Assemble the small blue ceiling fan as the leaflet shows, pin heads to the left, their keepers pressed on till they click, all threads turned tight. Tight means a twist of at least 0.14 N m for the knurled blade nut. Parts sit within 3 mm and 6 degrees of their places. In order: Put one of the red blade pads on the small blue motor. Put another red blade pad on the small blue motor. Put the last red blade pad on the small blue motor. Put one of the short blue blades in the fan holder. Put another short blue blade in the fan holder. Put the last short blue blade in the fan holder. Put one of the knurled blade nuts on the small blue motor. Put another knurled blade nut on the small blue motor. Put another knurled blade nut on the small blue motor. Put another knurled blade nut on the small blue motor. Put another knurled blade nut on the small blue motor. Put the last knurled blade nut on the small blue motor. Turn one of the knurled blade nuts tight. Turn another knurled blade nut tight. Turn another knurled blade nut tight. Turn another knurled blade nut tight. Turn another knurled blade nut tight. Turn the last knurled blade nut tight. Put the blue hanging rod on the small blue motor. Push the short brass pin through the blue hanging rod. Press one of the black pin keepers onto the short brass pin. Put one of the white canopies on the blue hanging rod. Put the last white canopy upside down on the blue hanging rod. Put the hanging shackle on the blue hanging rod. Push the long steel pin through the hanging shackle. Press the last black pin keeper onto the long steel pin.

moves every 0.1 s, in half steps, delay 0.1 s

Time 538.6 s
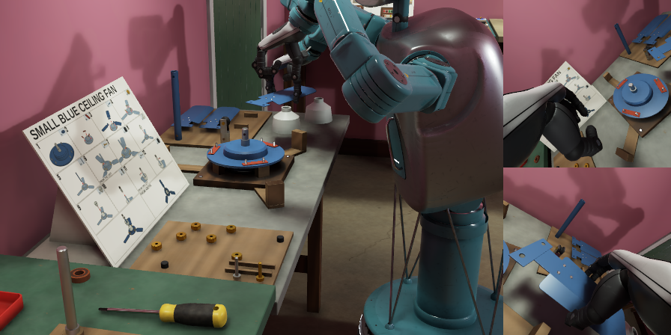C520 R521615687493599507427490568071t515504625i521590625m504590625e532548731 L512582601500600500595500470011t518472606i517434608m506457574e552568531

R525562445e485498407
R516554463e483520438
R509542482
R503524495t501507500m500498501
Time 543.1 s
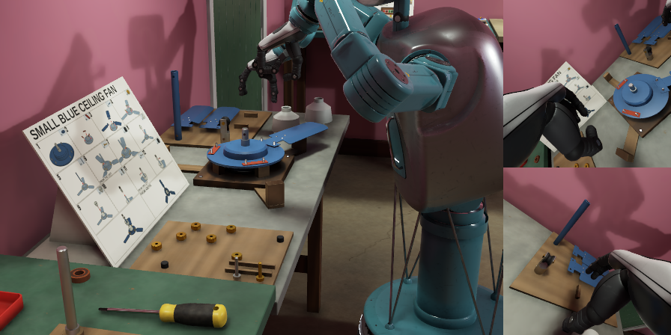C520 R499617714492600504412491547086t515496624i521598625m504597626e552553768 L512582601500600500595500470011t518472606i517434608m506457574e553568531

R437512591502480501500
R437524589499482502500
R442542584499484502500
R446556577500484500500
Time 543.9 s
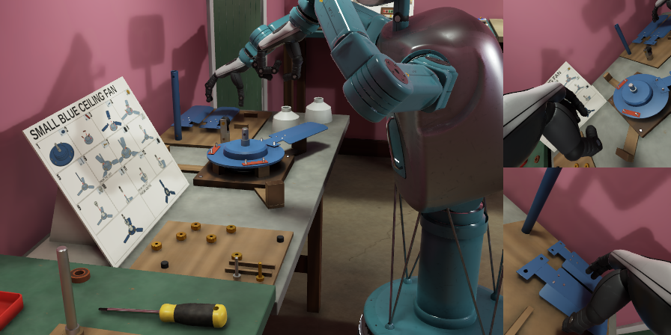C520 R476633746491600503404490525086t515496624i521598625m504597626e562570780 L512582601500600500595500470011t518472606i517434608m506457574e553568531

R495518505
hold
R501500498e501508502
hold
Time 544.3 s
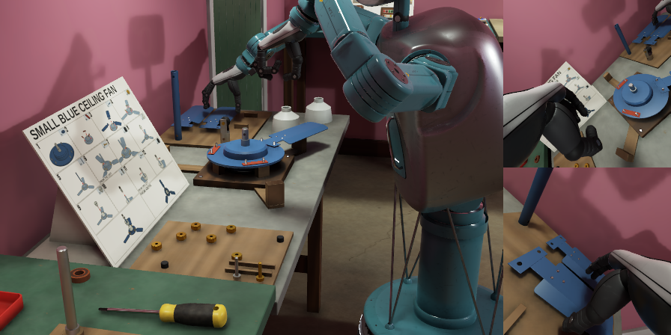C520 R474636748490599502404490524086t515496624i521598625m504597626e562571780 L512582601500600500595500470011t518472606i517434608m506457574e552568531

hold
R498514499t500501500i500499500m500501499
R496530501t500506501i500496501m500499500
R496536501t500502500i500498500
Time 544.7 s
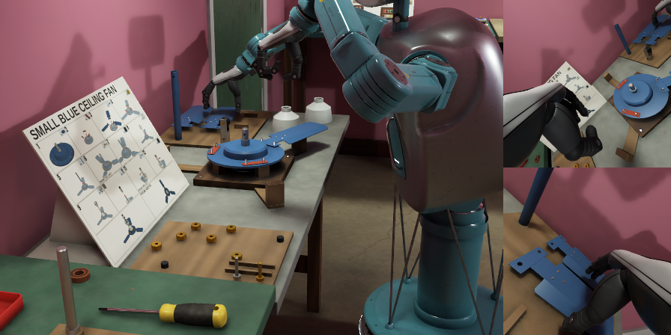C520 R474638747490600502404490524085t515497624i521597625m504597625e561573780 L512582601500600500595500470011t518472606i517434608m506457574e552568531

R496528501m500498500
R498518499
R500510500
hold
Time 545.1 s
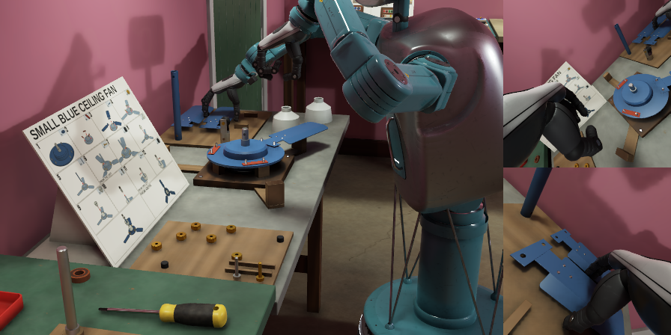C520 R474643748490599502404490524082t515499624i521595625m504595625e560575780 L512582601500600500595500470011t518472606i517434608m506457574e552568531

R502504501
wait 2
Rt500506500i500494500m500495500
hold
Rt500506500i500499500m500495500
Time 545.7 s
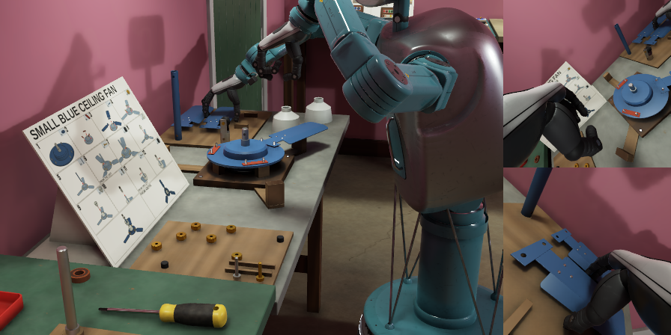C520 R474643747491600502404490524076t515500624i521591625m504592625e560575780 L512582601500600500595500470011t518472606i517434608m506457574e552568531

Rt500507500m500495500
Rt500508501m500495500
Rt500503501i500499500m500500499
Rt500507501i500496501m500499500
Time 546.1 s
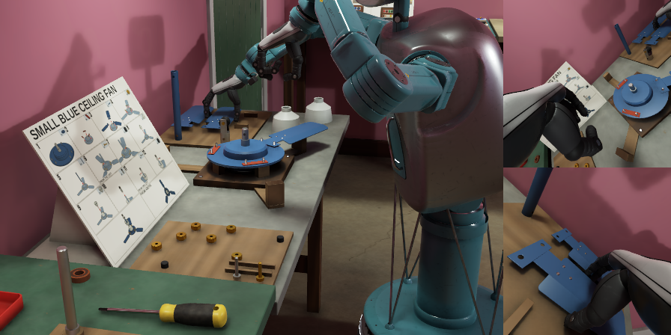C520 R474643747491600502403490524075t515501624i521592625m504589625e560575780 L512582601500600500595500470011t518472606i517434608m506457574e552568531

Rt500510501i500494501
R500502500m500498500
R500500500
R498494501m500498500
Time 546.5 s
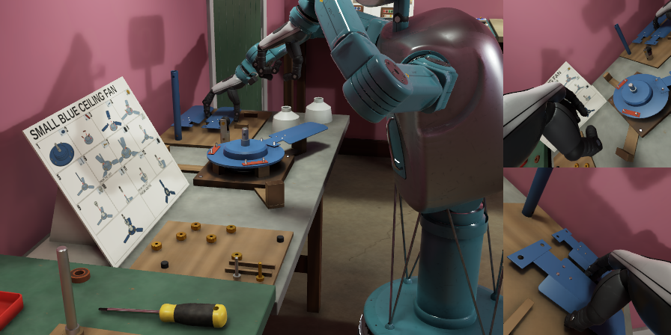C520 R474643747491600502403491524072t515502624i521589626m504589625e560574780 L512582601500600500595500470011t518472606i517434608m506457574e552568531

R498488501t501509500
R500480500m500497500
R500474500t500507500
R500474500
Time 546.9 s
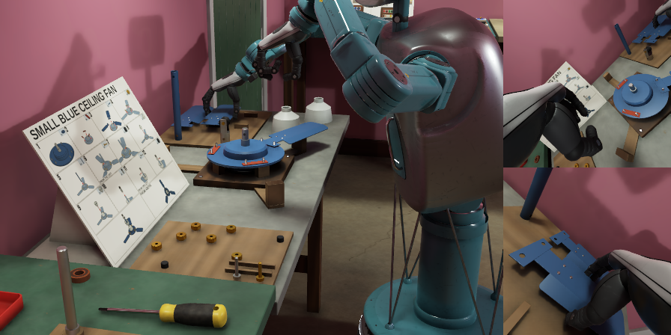C520 R474640748490600502404490524072t515503624i521590626m504590625e561573780 L512582601500600500595500470011t518472606i517434608m506457574e552568531

R500476500
R500482500
hold
hold
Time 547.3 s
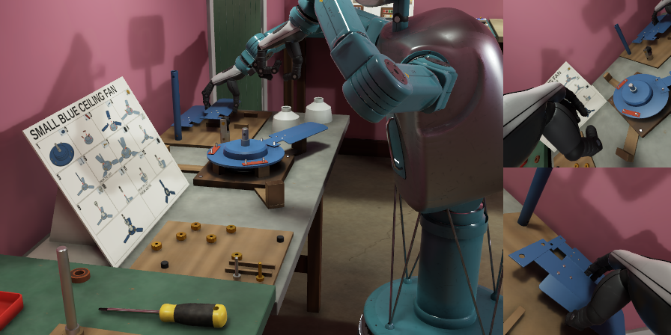C520 R474636747490599502404490524072t515503624i521590626m504590625e561572780 L512582601500600500595500470011t518472606i517434608m506457574e552568531

hold
R506486493e501488498
R513470481500498500500
R527458460500492500500
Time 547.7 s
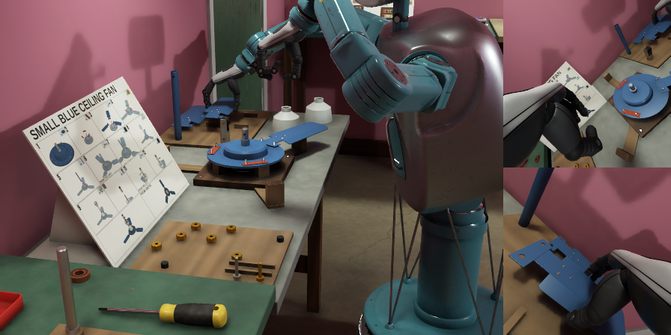C520 R475633746490599502403490524072t515503624i521590626m504590625e562571780 L512582601500600500595500470011t518472606i517434608m506457574e552568531

R542456445500484500500
R546456438500466500500
R546458438501450498500
R543458441501442498500e530492512
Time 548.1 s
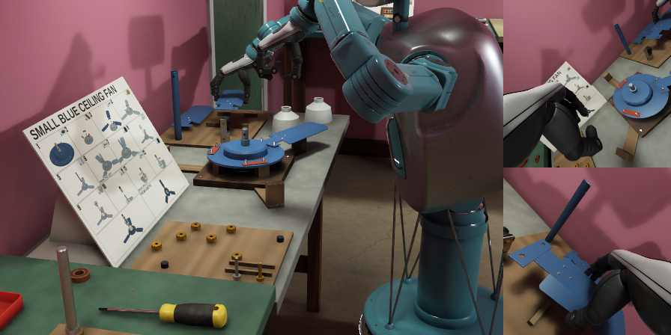C520 R484624733490599500401490501072t515503624i521590626m504590625e567569783 L512582601500600500595500470011t518472606i517434608m506457574e552568531

R540460444500440500500e527490509 Le503496497
R540462444498438499500
R540464444498438499500
R540462444500438500500
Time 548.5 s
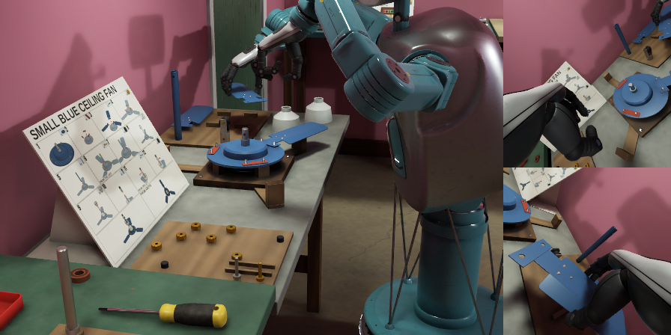C520 R493616721491600496410490458072t515503624i521590626m504590625e572568784 L512582601500600500595500470011t518472606i517434608m506457574e553568531

R540460444500440500500
R537462448499442498500
R534466451499446498500
R525474461498456499500e484486490
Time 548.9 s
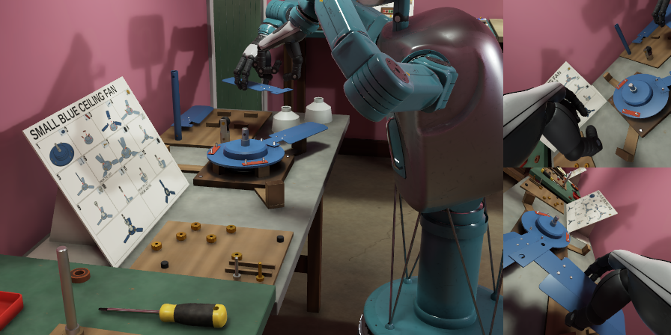C520 R502608710493600493435490425072t515503624i521590626m504590625e570566783 L512582601500600500595500470011t518472606i517434608m506457574e553568531

R518482472498470499500
R510490486500484500500
hold
hold
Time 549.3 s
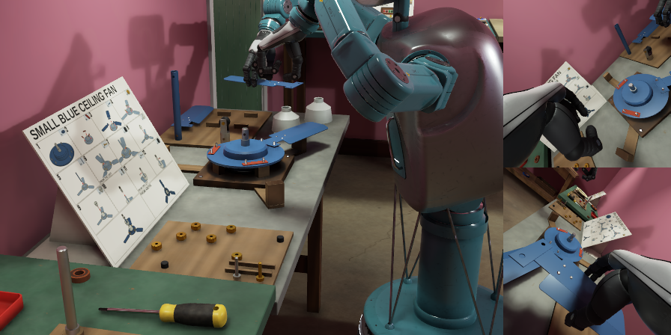C520 R504606706494600492447490416072t515503624i521590626m504590625e568564782 L512582601500600500595500470011t518472606i517434608m506457574e553568531

B500501501
B503507509
B508516524
R497500495501500498500 B514527540
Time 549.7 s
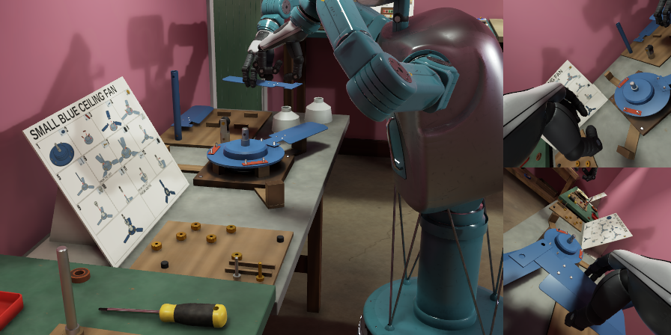C520 R501606700494599491449490414072t515503624i521590626m504590625e563564777 L512582594500600500596500473011t518472606i517434608m506457574e555568526

B518537553
B520543561
B521546566
B521546565
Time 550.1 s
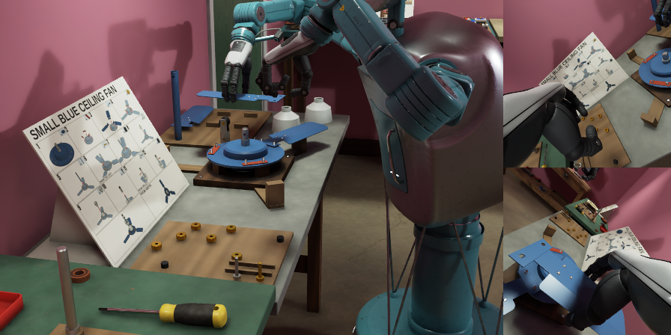C520 R484606650497600491468491406072t515503624i521590626m504590625e532564744 L517582550500600500600500494011t518472606i517434608m506457574e571568496

B519542560
B516535551
B512525538
B507514522
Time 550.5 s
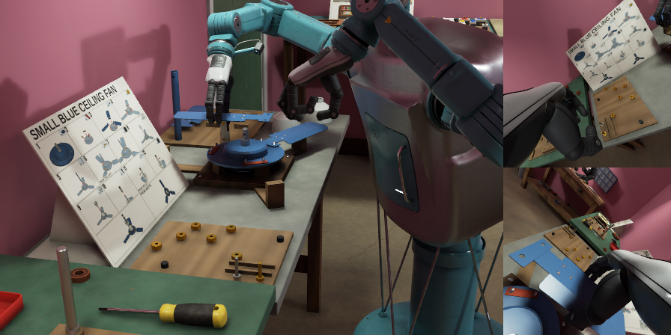C520 R479606617498600491481491402072t515503624i521590626m504590625e511564711 L525582522500600500600500507011t518472606i517434608m506457574e589568472

hold
R501498504
hold
hold
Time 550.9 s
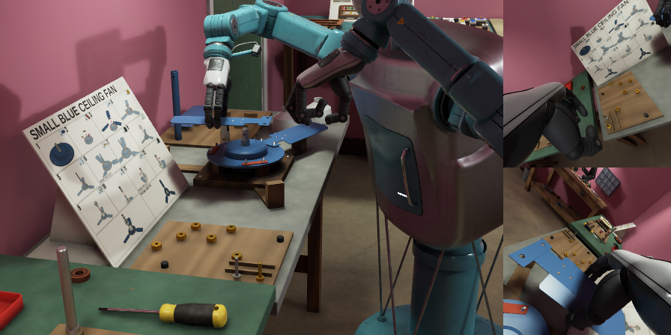C520 R479606615498600491482490402072t515503624i521590626m504590625e510564709 L526582520500600500600500508011t518472606i517434608m506457574e590568471

hold
hold
R505498497500490500500
R510500492500476500500
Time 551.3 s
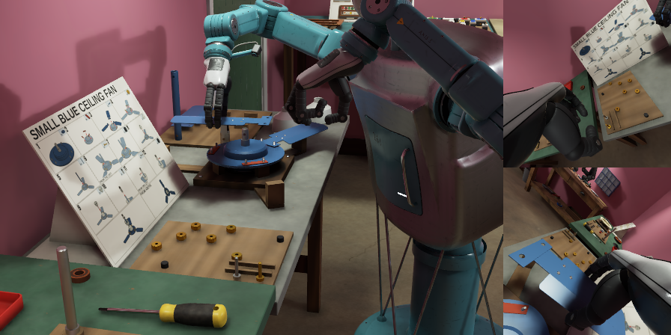C520 R480605614499600491487490401072t515503624i521590626m504590625e509564709 L526582520500600500600500508011t518472606i517434608m506457574e590568471

R518506488500464500500
R523514485500454500500
R524518481500448500500
R524520481500448500500
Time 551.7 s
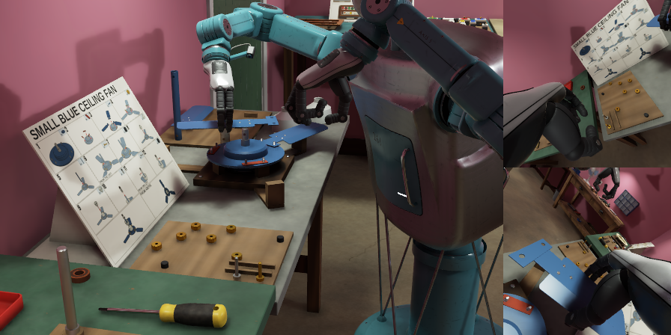C520 R484608611501600491517491402072t515503624i521590626m504590625e505566704 L526582520500600500600500508011t518472606i517434608m506457574e590568471

R524520481500448500500e470506463
R525518484500448500500e471500459
R525518484500448500500
R524520481501448498500
